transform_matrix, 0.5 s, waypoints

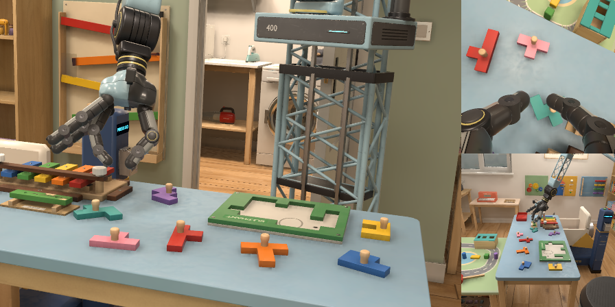R 788 28 127, 40 28 -87, 70 -71 9, 22, tips 0 -24 176, 30 124 158, 0 22 178, -30 124 158. Camera 1534 885 388, -77 -60 -21, -62 78 6
matrix: 0.593 0.701 0.396 0.788 0.650 -0.707 0.279 0.028 0.476 0.092 -0.875 0.127; gripper: 0.022; thumb: 0.000 -0.024 0.176; index: 0.030 0.124 0.158; middle: 0.000 0.022 0.178; ring: -0.030 0.124 0.158

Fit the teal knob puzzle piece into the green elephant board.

matrix: 0.843 0.241 0.481 0.792 0.256 -0.966 0.035 0.021 0.473 0.093 -0.876 0.127; gripper: 0.023; index: 0.030 0.126 0.157; ring: -0.030 0.126 0.157
